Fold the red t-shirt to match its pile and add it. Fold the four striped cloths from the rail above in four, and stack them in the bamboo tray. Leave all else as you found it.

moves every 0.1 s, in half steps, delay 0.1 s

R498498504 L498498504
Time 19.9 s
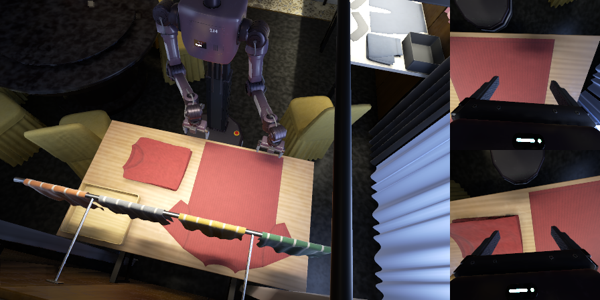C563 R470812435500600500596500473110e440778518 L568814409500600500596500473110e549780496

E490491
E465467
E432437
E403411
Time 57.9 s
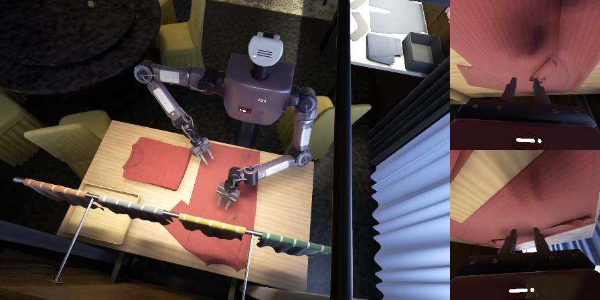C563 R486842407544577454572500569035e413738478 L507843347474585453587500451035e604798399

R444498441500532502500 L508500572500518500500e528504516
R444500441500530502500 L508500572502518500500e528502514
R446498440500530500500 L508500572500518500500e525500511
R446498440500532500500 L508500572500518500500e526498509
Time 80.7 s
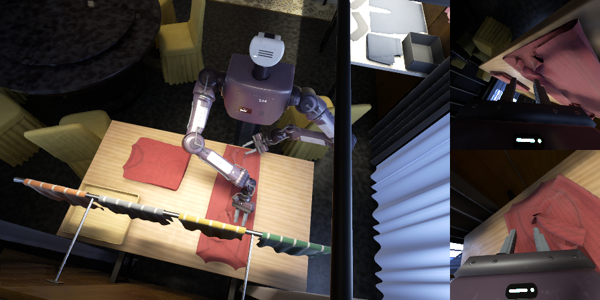C563 R529844322483559421421540547036e470763396 L540848432420559487540535415036e652773407

hold
hold
R498494502 L498496502
R498482502e502482500 L498482502e502482500
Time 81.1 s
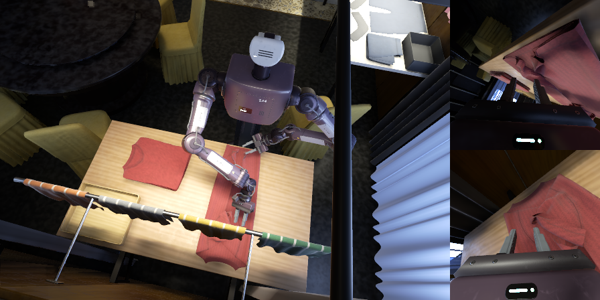C563 R529844321483559421421540547036e470763396 L539848432420559487540535415036e652773407

R498466502e504466499 L498466502e500464498
R498452502e502456500 L498456502e502454498
R499448504e498456500 L498450502e504452499
R498448502e498458500 L498450502e504452499
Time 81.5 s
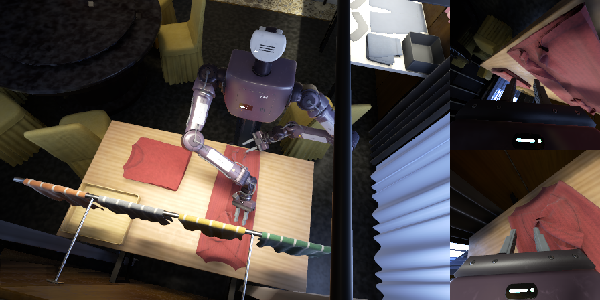C563 R528835321483558421421540547036e470756396 L539840432420559487540535415036e653767407

R498454502e500458500 L498454502e502454500
R498458502e502458500 L498458502e502456498
R498464502e506460499 L498464502e497460497
R498476502e508468498 L498478502e495470497
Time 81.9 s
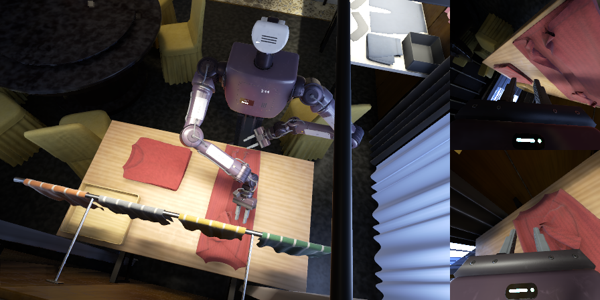C563 R529825322483559421421540547036e470747396 L539830432420559487540535415036e653757407

hold
hold
hold
hold
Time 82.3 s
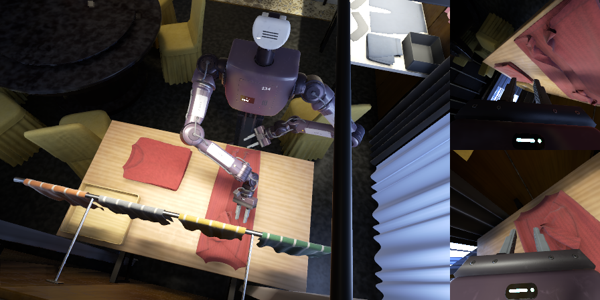C563 R529824322483559421421540547036e470743396 L539828432420559487540535415036e652754407

hold
R498498502 B498500500
B492499500
B482497500
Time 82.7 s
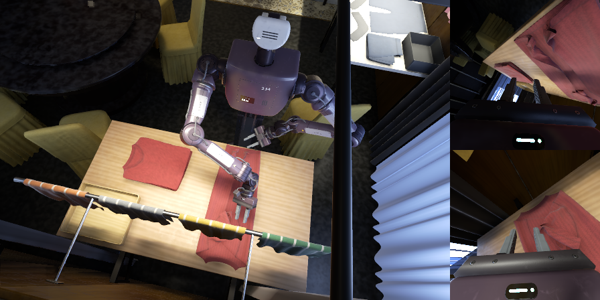C563 R529824322483559421421540547036e470743396 L540828432420559487540535415036e652753407

B472496501
B463495501
B455493501
B448492501
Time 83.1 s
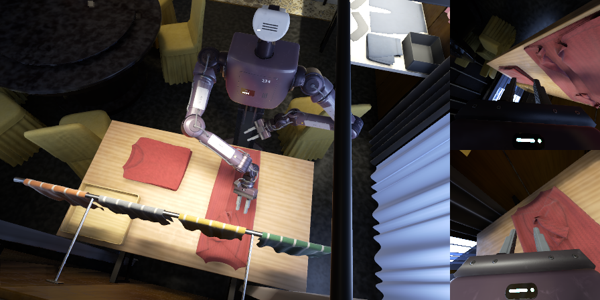C563 R530824336483559421421540547036e471743408 L541828446420559487540535415036e653754419

B443492502
B439491502
B436490501
B436490501
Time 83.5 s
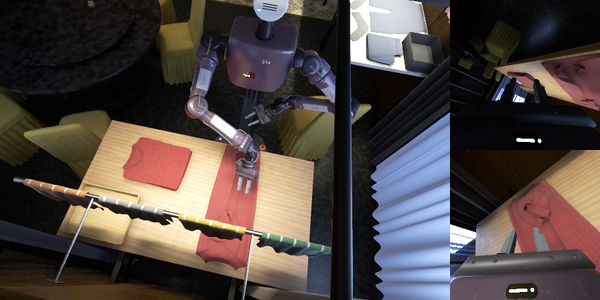C563 R532824362483559421421540546036e473743433 L543828472421559486541535416036e655754445

B436491502
B437491502
B440491501
B446492501
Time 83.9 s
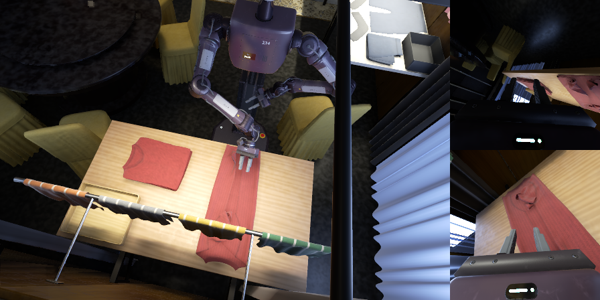C563 R535824391484558421421540546036e476743462 L545828502421559486541535416036e658753474

B453493501
B460494501
B468495501
B476496501
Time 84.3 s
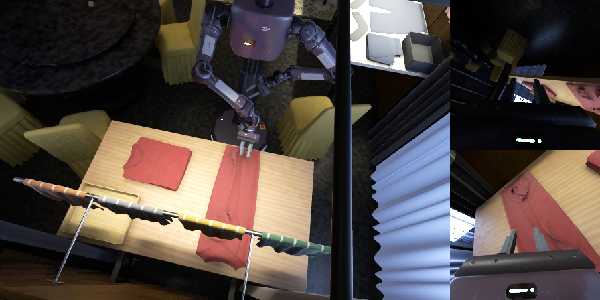C563 R537824412484558420421540546036e477743483 L546828522421559485541535416036e659753496

B486498500
hold
hold
B500500500
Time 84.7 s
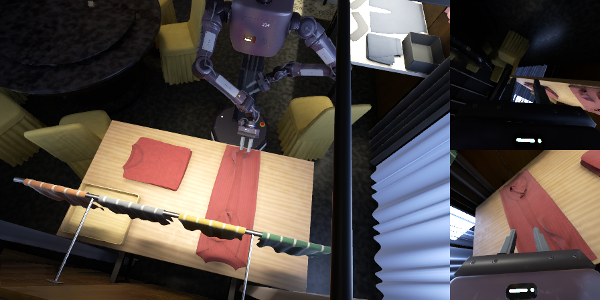C563 R537824417484558420421540546036e478743490 L546828527421559485541535416036e659753504

R498498502
R502492510500502498500
R508490509501504496500
R511494502503504493500
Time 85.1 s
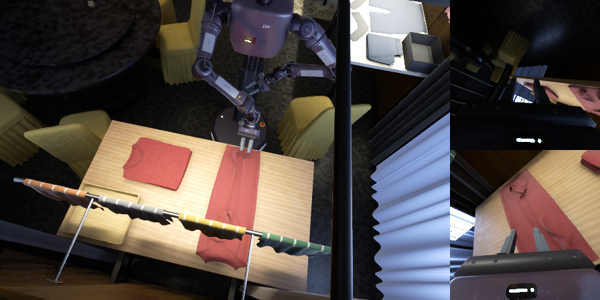C563 R537823417484559421422541547036e478743490 L546828527421559486541535416036e659753504

R516494497504508489500
R516490497507510486500
R516488499509512486500
R513488502511514483500e507530513
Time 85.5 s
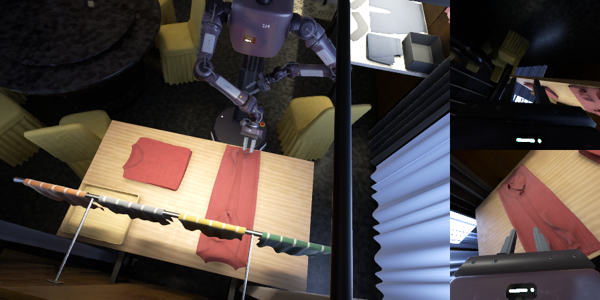C563 R541822416484564425429545553036e479746492 L546828527421559486541535416036e659753504

R511488502512516481500e505532515
R504490499512518481500e508530517
R500494500514520479500e510532518
R492498502518520476500
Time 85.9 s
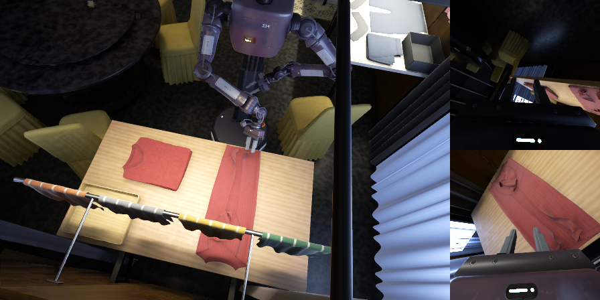C563 R543820416485573434443548567036e480753495 L546828527421559486541535416036e659753504

R486502503520522476500
R477510507522524477500e511536524
R470516512523522475500e510538529
R465522517523522475500e508534527
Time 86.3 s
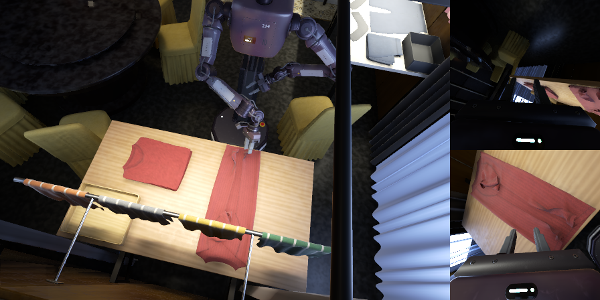C563 R540822416489585449465545582036e482760500 L546828527421559486541535416036e659753504

R460528523524524477500e510532527
R459534527526524476500e510530529
R457536531526522476500e508528527
R457540537524522477500e506526527
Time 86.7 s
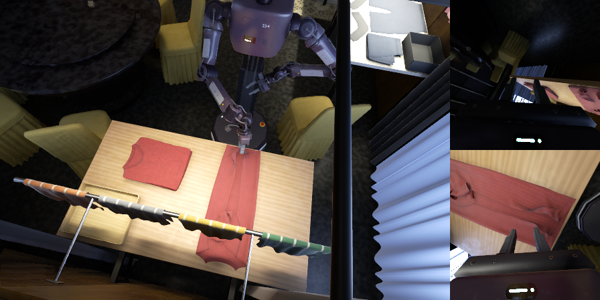C563 R531828421499595468489532594036e483768507 L546828527421559486541535416036e659753504

R457542541522520479500e504524528
R460540543520518480500e505522525
R464540544521518481500e505520524
R470536543517516484500e504514522
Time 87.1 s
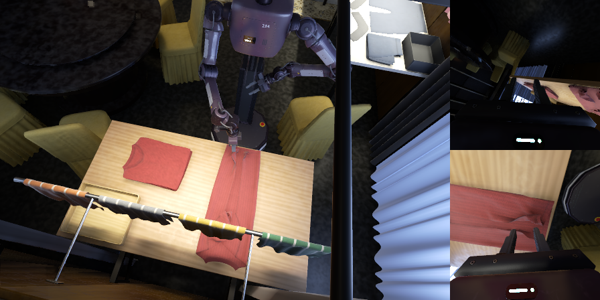C563 R522838430512598484508515598036e484774514 L546828527421559486541535416036e659753504

R475530540515512485500e504512520
R479526535512510487500e503510514
R483520528511508492500e502508512
R488514521507506494500
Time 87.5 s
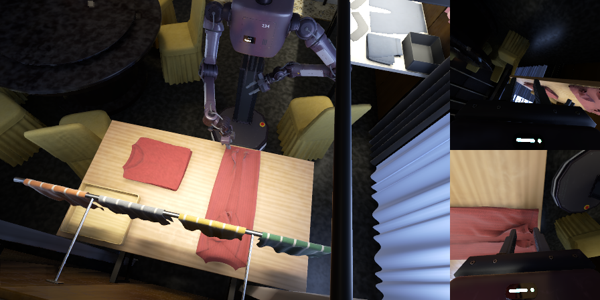C563 R517845438521597493518503598036e485778519 L546828527421559486541535416036e659753504

R493508516503504495500
R495502507502502498500
hold
hold
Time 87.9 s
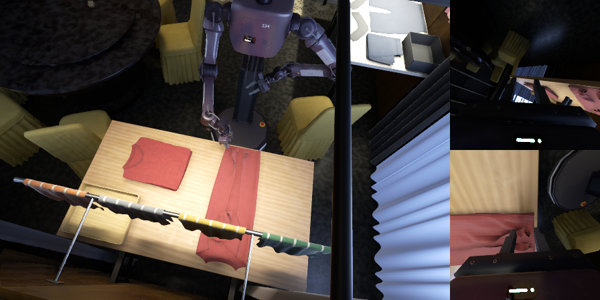C563 R516847440524597495521500598036e485779520 L546828527421559486541535416036e659753504

hold
L498500500
L495504497498502498500
L490508492493504497500
